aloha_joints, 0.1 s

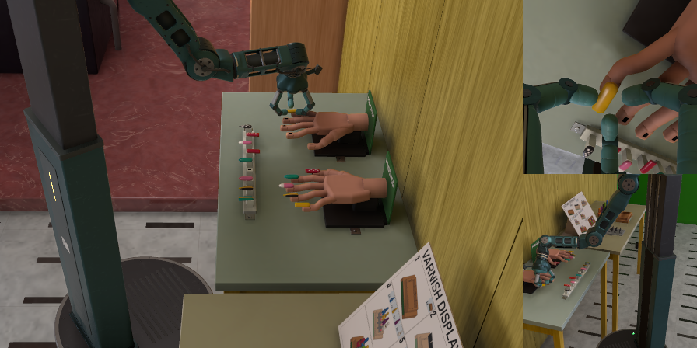R joints 18 24 67 40 -79 102, 543 -75 69, 4 0 -100, -56 -83 -2, 28, tips 0 -23 136, 19 11 136, -19 11 136. Torso joints 811. Base. Camera -514 -1333 1151, 47 62 -63, 81 -59 3
[0.314, 0.424, 1.162, 0.696, -1.372, 1.772, 0.19, 0.000, -0.023, 0.136, 0.019, 0.011, 0.136, -0.019, 0.011, 0.136, 0.811, 0.000, 0.000, 0.000]

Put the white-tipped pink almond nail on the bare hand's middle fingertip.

[0.329, 0.382, 1.267, 0.697, -1.427, 1.812, 0.19, 0.000, -0.023, 0.137, 0.019, 0.011, 0.136, -0.020, 0.011, 0.136, 0.811, 0.000, 0.000, 0.000]
